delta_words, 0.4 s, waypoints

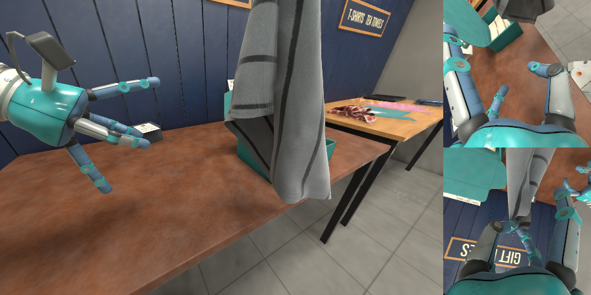R 76 -165 234, -34 70 63, -93 -35 -11, 0, tips 0 -6 122, 75 0 122, 0 6 122, -76 0 122. L -141 104 228, 70 58 42, 58 -12 -81, 49, tips 0 31 123, 96 0 108, 0 -31 123, -96 0 108. Base. Head 0 28. Camera 322, 0 47 88, 100 0 0

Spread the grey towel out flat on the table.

R right 0 tipaway 0t500515491i500500500m500478486r500500500 L left 1t500500500i499500500m500500500r501500501 B512491646 E500500
